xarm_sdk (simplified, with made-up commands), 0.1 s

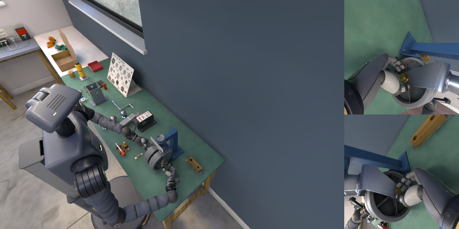R 423 -138 77, -17 98 0, 85 15 -51, 14, tips 14 30 124, 24 62 125, 6 58 125, -10 43 56, -22 42 51. L 399 21 82, 17 -99 -1, -63 -11 77, 46, tips 15 -17 124, 24 -77 126, 7 -77 125, -10 -41 65, -22 -40 58. Base. Camera 235 -603 1178, 32 57 -76, 86 -50 -2
right.set_servo_cartesian([423.0, -138.1, 77.4, -90.3, -59.1, 10.2])
right.set_gripper_position(128)
right.move_thumb(13.6, 30.3, 123.8)
right.move_index(24.2, 61.9, 125.0)
right.move_middle(6.0, 57.6, 125.1)
right.move_ring(-10.0, 43.1, 56.0)
right.move_little(-21.9, 41.9, 51.0)
left.set_servo_cartesian([398.9, 21.0, 82.4, 90.4, -39.8, 9.6])
left.set_gripper_position(403)
left.move_thumb(15.2, -16.6, 124.5)
left.move_index(23.8, -77.1, 125.6)
left.move_middle(6.5, -77.2, 125.0)
left.move_ring(-9.8, -41.3, 64.7)
left.move_little(-21.7, -39.5, 58.3)
base.move(0.0, 0.0, 0.0)

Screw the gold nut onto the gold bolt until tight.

right.set_servo_cartesian([422.8, -134.4, 78.8, -90.2, -59.2, 10.2])
right.set_gripper_position(307)
right.move_thumb(15.2, 18.2, 123.8)
right.move_index(24.7, 75.9, 125.0)
right.move_middle(6.0, 74.1, 124.6)
right.move_ring(-10.0, 42.6, 59.0)
right.move_little(-21.9, 41.4, 53.0)
left.set_servo_cartesian([398.2, 21.4, 82.3, 90.4, -39.8, 9.6])
left.set_gripper_position(402)
left.move_thumb(15.4, -17.0, 124.1)
left.move_index(24.1, -77.2, 125.3)
left.move_middle(6.5, -77.1, 124.9)
left.move_ring(-9.8, -40.2, 65.4)
left.move_little(-21.7, -39.6, 59.1)
base.move(-0.1, 0.0, 0.0)
